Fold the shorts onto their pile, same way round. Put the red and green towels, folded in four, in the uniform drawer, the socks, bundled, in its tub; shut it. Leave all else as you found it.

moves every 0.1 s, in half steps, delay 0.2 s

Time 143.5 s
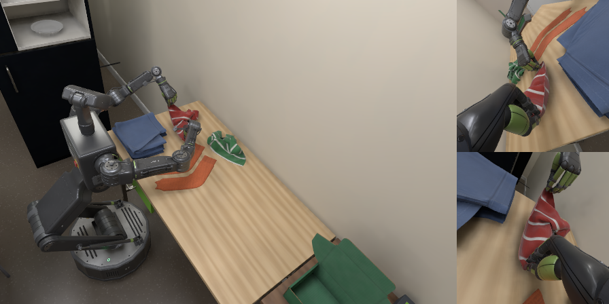C546 R481845600500600501473499596000t515545624i522553626m504550625r487547621l472549610e481790502 L449825652515598509432504573000t516463623i521453624m504456624r488453622l473451610e370808634

R500464491500504500500
R501458489500506500500t506536479
R501460489500508500500
R501460489502510501500
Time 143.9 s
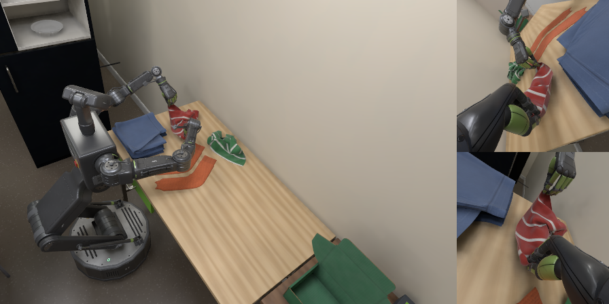C546 R481840599500600500475500597000t514546624i523553626m504550625r487547621l472549610e482787501 L449825652515598509432504573000t516463623i521453624m504456624r488453622l473451610e370808634

R499460488504510502500
R498458486504512502500e505472480
R498462486502512501500e503472484
R497470488503510499500e502478486
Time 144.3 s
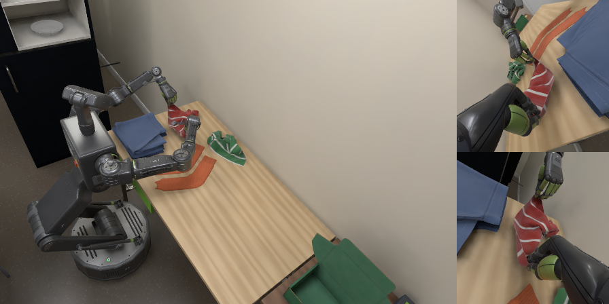C546 R481832597499600501482499598000t515546624i523553626m504550625r487547621l472549610e483782497 L449825652515598509432504573000t516463623i521453624m504456624r488453622l473451610e370808634

R498478490502506501500
hold
R499494497
hold
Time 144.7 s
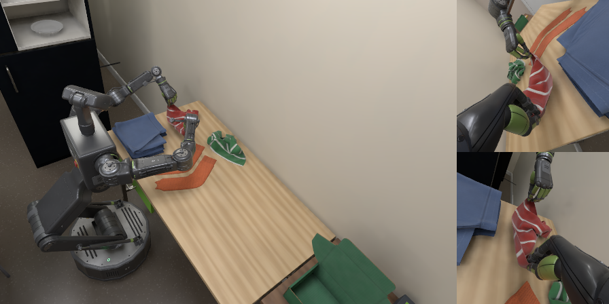C546 R481826595499600503489497599000t515546624i523553626m504550625r487547621l472549610e484777494 L449825652515598509432504573000t516463623i521453624m504456624r488453622l473451610e370808634

R499496497
hold
hold
hold
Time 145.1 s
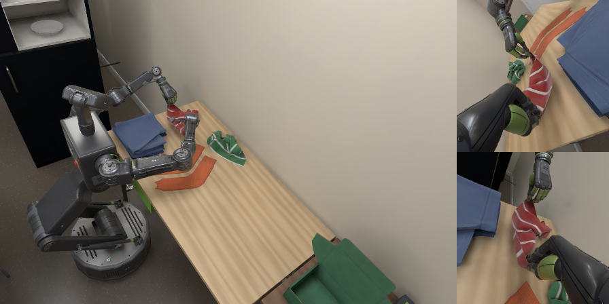C546 R481825595499600503489497599000t515546624i523553626m504550625r487547621l472549610e483777494 L449825652515598509432504573000t516463623i521453624m504456624r488453622l473451610e370808634

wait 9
R499498497501502498500
hold
hold
hold
hold
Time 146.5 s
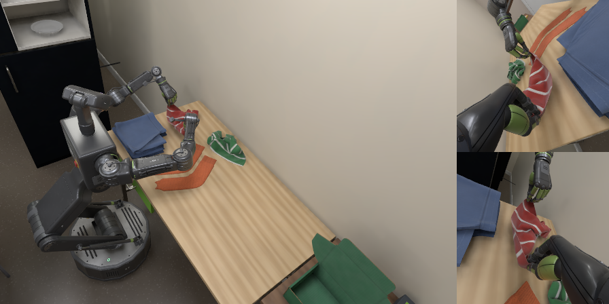C546 R481825595500600503490497599000t515546624i523553626m504550625r487547621l472549610e483777494 L449825652515598509432504573000t516463623i521453624m504456624r488453622l473451610e370808634

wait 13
R504484497503502499500 L500484496500494500500
R505468498504506497500 L500468496499488502500
R510448498504510495500 L499448497497482501500
R512436499503514495500 L499438497496478503500
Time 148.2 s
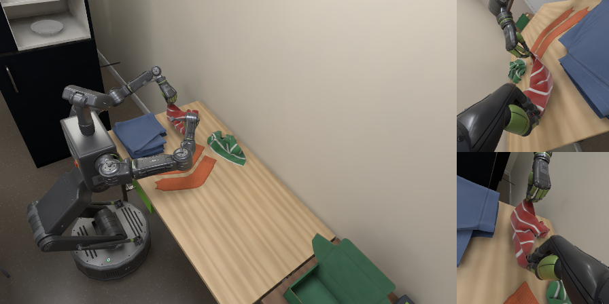C546 R481823595500600504491496600000t515546624i523553626m504550625r487547621l472549610e484776493 L449823652514599509430504571000t516463623i521453624m504456624r488453622l473451610e370808634

R509432500503514493500 L500432496496476503500
R509432500505514494500e491456500 L500432496495476502500
R510432498505514494500 L499432497496476500500
R510432498505514494500 L500432496497476501500
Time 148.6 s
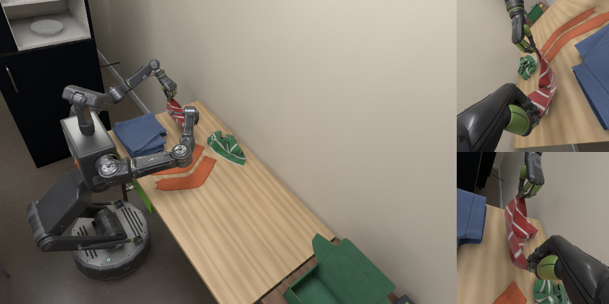C546 R484810595505600506501494600000t515546624i523553626m504550625r487547621l472549610e483769493 L449810652511599508419504558000t516463623i521453624m504456624r488453622l473451610e371803635

R507432499505514494500 L500432496497476501500
R506430496506514492500 L500432496498478499500
R504430495508512493500 L497432496501480494500
R504430495508510493500e486464496 L495430496503482488500
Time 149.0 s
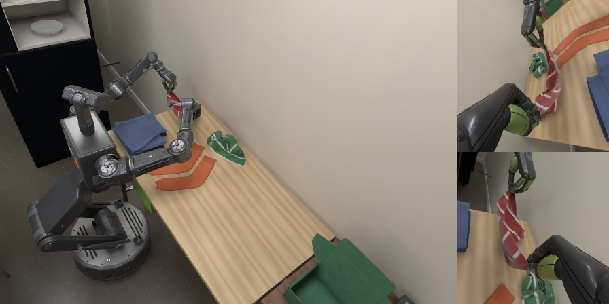C546 R486795596511599509511489599000t515546624i523553626m504550624r487547621l472549610e480760492 L449795652509599507410505542000t516463623i521453625m504456624r488453622l473451610e372796635

R504432495509510491500e485464495 L495430496504482486500
R503432495511510492500e487470494 L495432496504482486500
R503432495510510494500e488472497 L496432494504484486500
R504430495510510494500e486472498 L494430493504484486500
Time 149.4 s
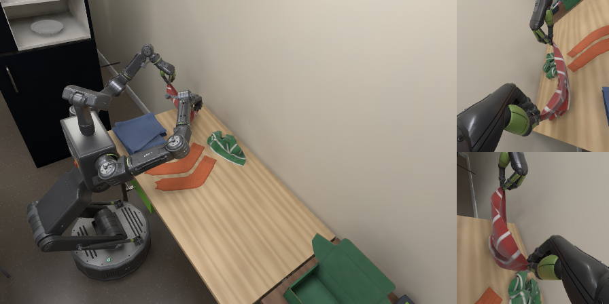C546 R487780595518597514518482597000t515547624i523553626m504549624r487547621l472549610e478752490 L448781652516598511405512529000t516463623i521453625m504456624r488453622l473451610e372790636

R504432495511510492500e485472499 L494432493504482486500
R503432495511510492500e485474499 L494432495504482486500
R501430494510510494500e484472501 L492430494504482486500
R501432494508510493500e483474503 L493432492504482486500
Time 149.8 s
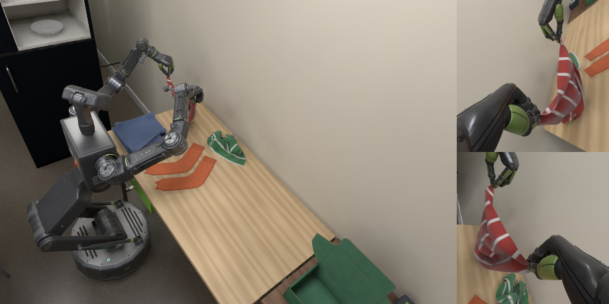C546 R489766595524595520524474593000t515547624i523553627m504549624r487547621l472549610e475746489 L448766651524596517404521517000t516463623i521453625m504456624r488453622l473451610e372785636

R501432494509510491500e480474504 L494432493504484486500
R500436496511510492500e480476504 L494434493503484488500
R500446496507508494500e483480503 L494446493504486491500
R500460496506504496500 L496460494503490493500
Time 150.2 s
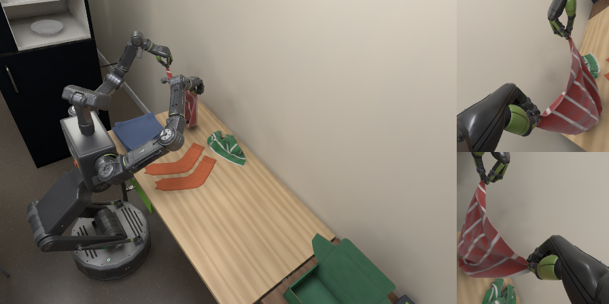C546 R489751595531592524530466589000t515547624i523553627m504549624r487547621l472549610e471740489 L447751651531592523405531505000t516463623i521453625m504456624r488453622l473451610e372778636

R500478496504502497500 L498480495
L499494497
hold
hold
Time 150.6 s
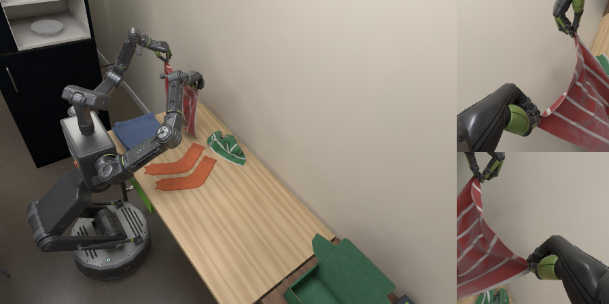C546 R489744595534590526531463587000t515547624i523553627m504549624r487547621l472549610e468737489 L446744651533591526406534500000t516464623i521453625m504456624r488453622l473451610e373773635

hold
hold
hold
L500496496
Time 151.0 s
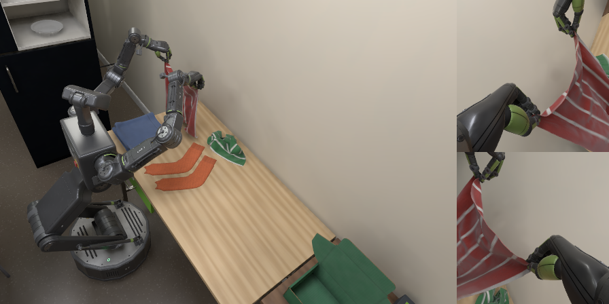C546 R489744595534590526531463587000t515547624i523553627m504549624r487547621l472549610e468737489 L446744651533591526406534500000t516464623i521453625m504456624r488453622l473451610e373773635

R500492496 L500492496
R500480496e501484503 L500480496e497482501
R499468497e501468503 L499466497e497468501
R499456497e499458502 L499454497e500458500
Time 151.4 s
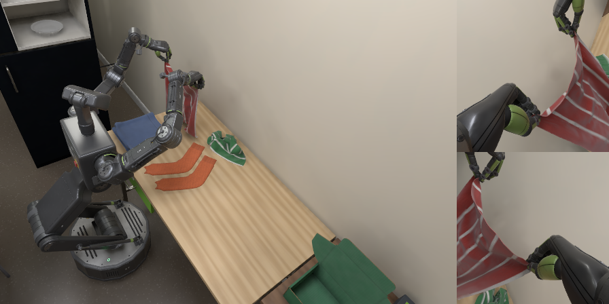C546 R489743595534590526531463587000t515547624i523553627m504549624r487547621l472549610e468737489 L446743651533591526406534500000t516464623i521453625m504456624r488453622l473451610e373773635

R499448497e497458505 L499448497e504454497
R499448497e497458505 L500448496e504452497
R500456496e501460503 L500454496e503458499
R500456496e501460503 L499456497e500460500
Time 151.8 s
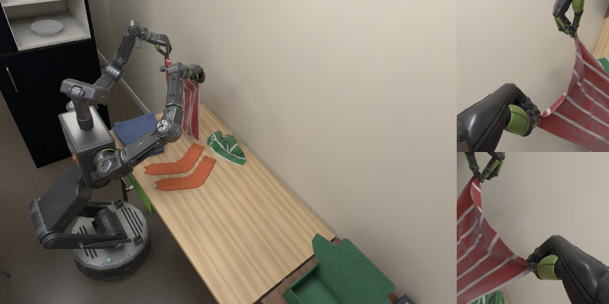C546 R489733595534590526531463587000t515547624i523553627m504549624r487547621l472549610e468728490 L446733651533591526406534500000t516464623i521453625m504456624r488453622l473451610e373764635

R500456496e499460502 L499454497e500460500
R497460496e499462502 L497458496e500462500
R497460496e501464503 L498460495e502464501
R499458497e501462503 L500460496e502464501
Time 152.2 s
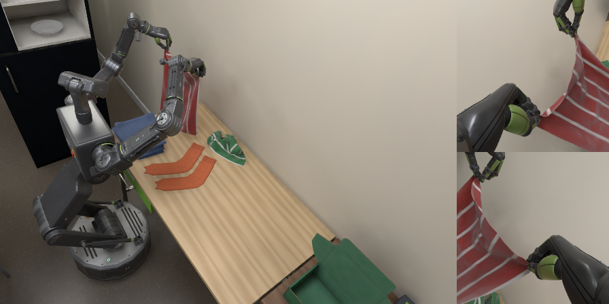C546 R490724595534590526531463587000t515547624i523553627m504549624r487547621l472549610e467719490 L446724651533591526406534500000t516464623i521453625m504456624r488453622l473451610e373754635

R500458496e501460503 L500456496e502460501
R500458496e502460501 L500456496e500460500
R500456496e501460503 L498456495e500460500
R498458495e501460503 L497458496e500462500
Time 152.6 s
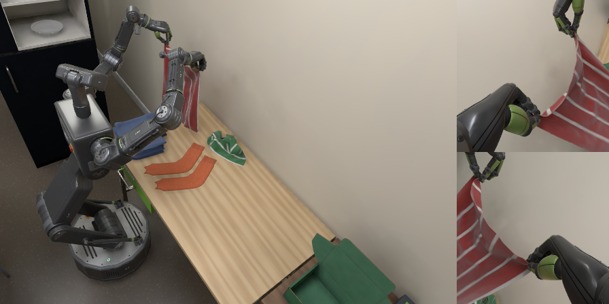C546 R489715595534590526531463587000t515547624i523553627m504549624r487547621l472549610e467710490 L446715651533591526406534500000t516464623i521453625m504456624r488453622l473451610e373745635

R497464496e502464501 L499464497e499466502
R499476497e504470500 L499476497e498478504
R500490496 L500488496
L500496496
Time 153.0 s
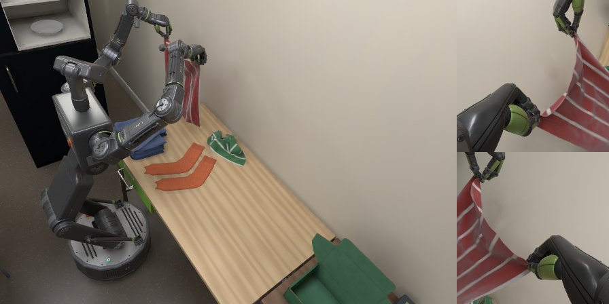C546 R489707595534590526531463587000t515547624i523553627m504549624r487547621l472549610e468701489 L446707651533591526406534500000t516464623i521453625m504456624r488453622l473451610e373737635

hold
hold
hold
hold
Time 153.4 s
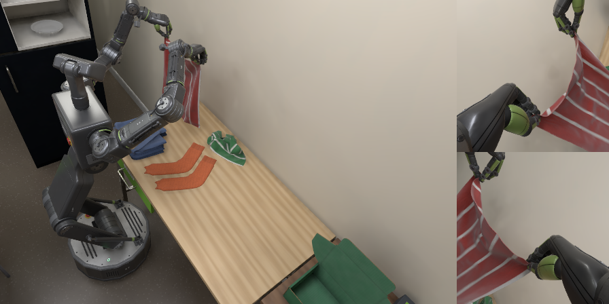C546 R490707595534590526531463587000t515547624i523553627m504549624r487547621l472549610e468699489 L446707651533591526406534500000t516464623i521453625m504456624r488453622l473451610e372736635

hold
hold
hold
hold
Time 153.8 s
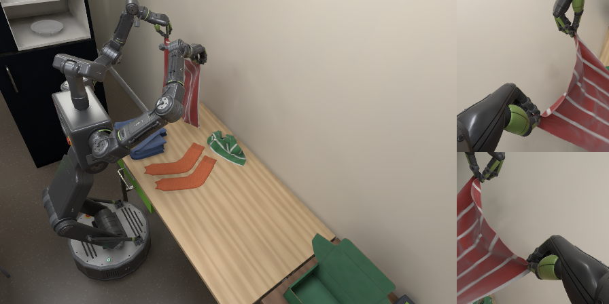C546 R489707595534590526531463587000t515547624i523553627m504549624r487547621l472549610e468699489 L446707651533591526406534500000t516464623i521453625m504456624r488453622l473451610e373736635

hold
hold
hold
hold
hold
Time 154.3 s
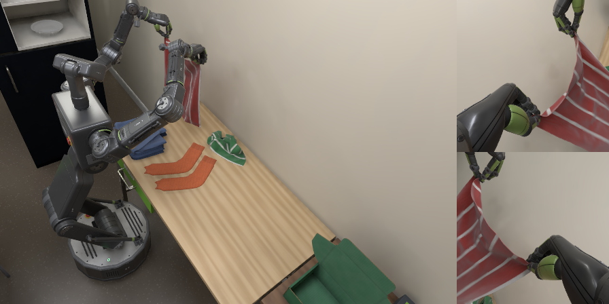C546 R489707595534590526531463587000t515547624i523553627m504549624r487547621l472549610e468699489 L446707651533591526406534500000t516464623i521453625m504456624r488453622l473451610e373736635

hold
hold
hold
hold
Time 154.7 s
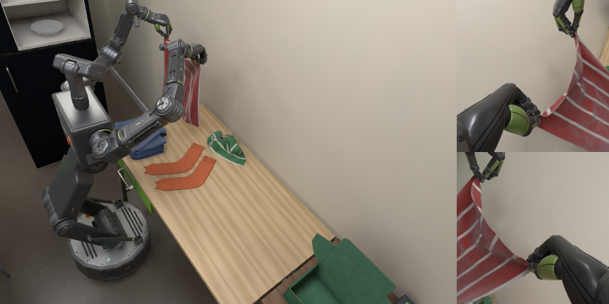C546 R489707595534590526531463587000t515547624i523553627m504549624r487547621l472549610e468699489 L446707651533591526406534500000t516464623i521453625m504456624r488453622l473451610e373736635

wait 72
B501499498
B502497493
B505494484
B509490475
B512486466
B514482458
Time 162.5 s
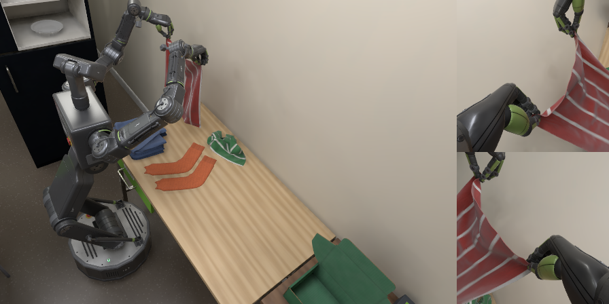C546 R492706592535590525533463587000t515547624i523553627m504549624r487547621l472549610e469699486 L450707649534591525406535502000t516464623i521453625m504456624r488453622l473451610e377736634

B516479450
B518476444
B520474438
B521472432
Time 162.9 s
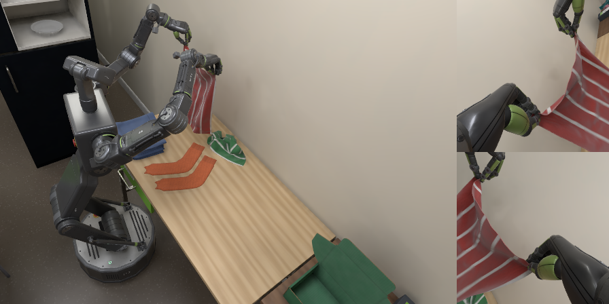C546 R512707572538590521544463582000t515547623i523554627m504549624r487547621l472549610e475699470 L477707634537591521407534514000t516464623i521453624m504456624r488453622l473451610e402736629

Rt505534479 B522470427
B524468424
B525466422
B525466420
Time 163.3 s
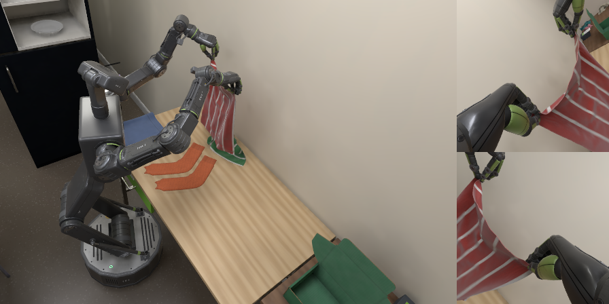C546 R535707537541590513560463571000t515547623i523554627m504549624r487547621l472549610e478699444 L514707604540591513412534533000t516464623i521453624m504456624r488453622l473451610e440736615

B525466419
B525466420
B524467422
B523468424
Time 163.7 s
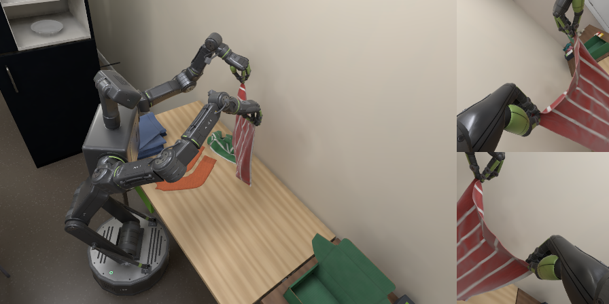C546 R554707488543590502575463554000t515548623i523554627m504549624r487547621l472549610e476699412 L550707558542591503423534553000t516464623i521453624m504456624r488453622l473451610e480736587

B523469428
B522471433
B520474438
B518477444
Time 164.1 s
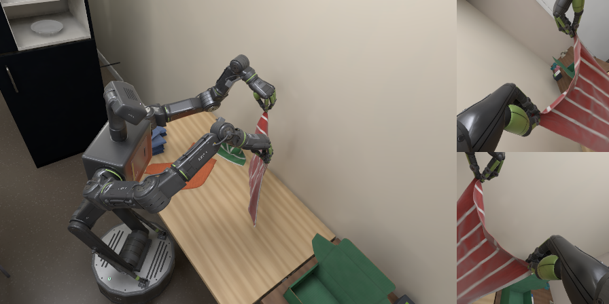C546 R559707439542590492586463535000t515548623i523554627m504549624r487547621l472549610e466699384 L572707508542591493437534570000t516464623i521453624m504456624r488453622l473451610e511736553

B516480451
B513483458
B510486466
B508490475
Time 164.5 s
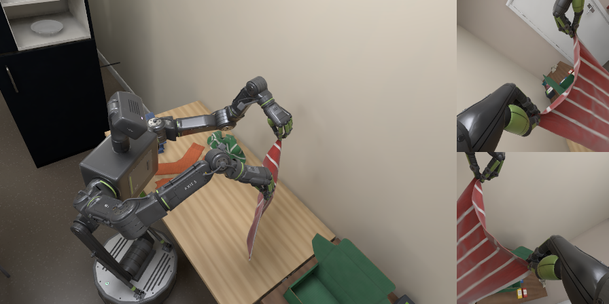C546 R557707402540590485591463520000t516548623i523555627m504549624r487547621l472549610e455699364 L581707468540591486450534580000t516464623i521453624m504455624r488453622l473451610e529736523

B506494484
B503497493
hold
hold
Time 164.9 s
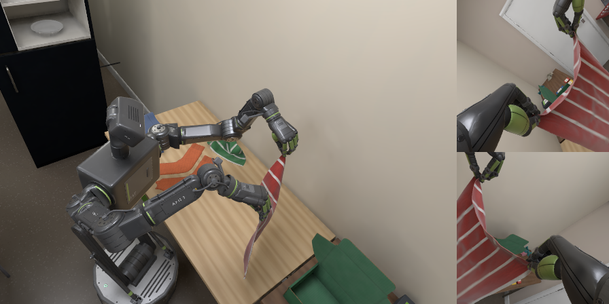C546 R552706385539590482592463512000t516548623i523555627m504549624r487547621l472549610e449699356 L582706449539591483457534584000t516464623i521453624m504455624r488453622l473451610e535736508

hold
hold
hold
hold
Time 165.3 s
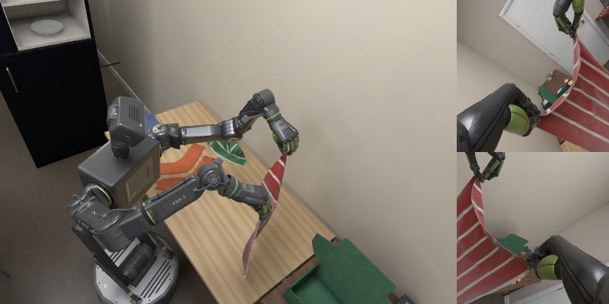C546 R553706385539590481592463512000t516548623i523555627m504549624r487547621l472549610e449699355 L583707449538591482457534583000t516464623i521453624m504456624r488453622l473451610e535736507

hold
hold
hold
hold
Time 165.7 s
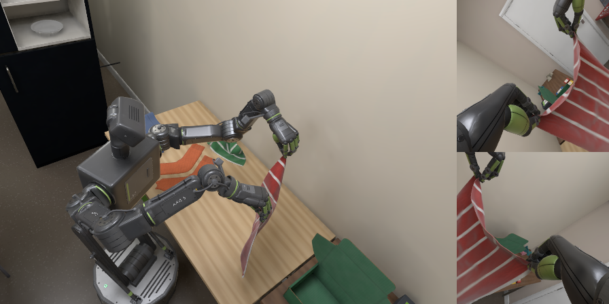C546 R553707385539590482592463512000t516548623i523555627m504549624r487547621l472549610e449699356 L583707448538591483457534584000t516464623i521453624m504456624r488453622l473451610e535736507

hold
hold
R489502506500502500500 L495502502
R481508517502504501500 L494508508499500502500
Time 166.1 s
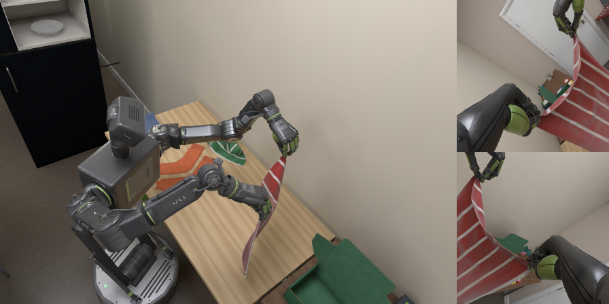C546 R553707385539590482592463512000t516548623i523555627m504549624r487547621l472549610e449699356 L583707449538591482457534583000t516464623i521453624m504456624r488453622l473451610e535736507

R474514527501508503500 L491514515500502504500
R466518535503510504500 L489518519499502506500
R464520538502510505500 L491520520499502506500
R465520537502510505500 L491520520499502506500
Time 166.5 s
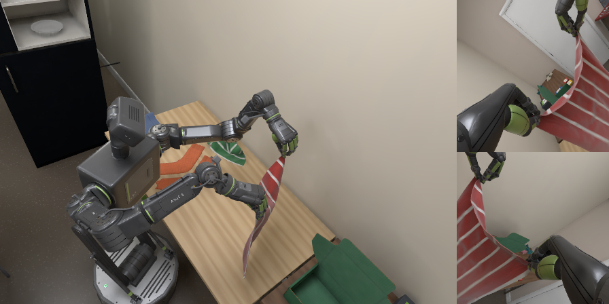C546 R550709388537591481593464509000t516548623i523555627m504549624r487547621l472549610e448698356 L582709451537591482457534584000t516464623i521453624m504456624r488453622l473451610e535738509

R465522537503508504500e494484513 L491522518501502507500
R463522536503510504500 L491522518501500507500
R464520538502510505500 L490520517499500506500
R464520538502510505500 L489520519500502504500
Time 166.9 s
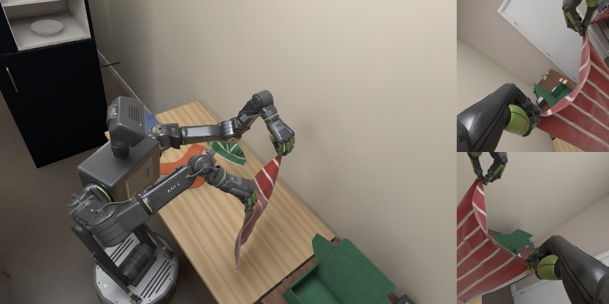C546 R542714397533592480594467502000t516548623i523555627m504549624r487547621l472549610e445695357 L581714455532593481456532584000t516464623i521453624m504455624r488453622l473451610e535742513

R464520538502508505500 L491520520500502504500
R465520537503508504500 L491520518499502506500
R465522537503510504500 L491520518499502506500
R465522537502510505500e502484525 L490522517501502507500
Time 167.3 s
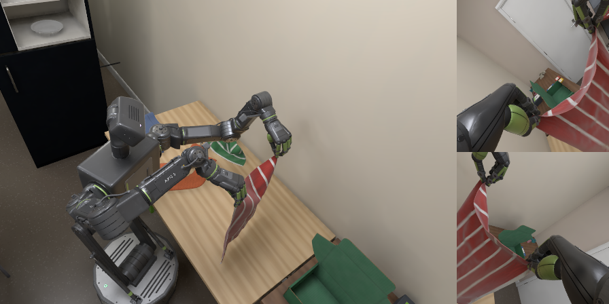C546 R535719405528594479595470495000t516548623i523555627m504549624r487547621l472549610e445692361 L579719460528594481456530584000t515464623i521453624m504456624r488453622l473451610e534746517

R465520537502510505500e502484528 L491522520501500507500
R465520537502510505500e505486527 L491520520499500506500
R464522538502510505500e505488527 L491520518499502506500
R464520538503510504500e507488528 L490520517499502506500
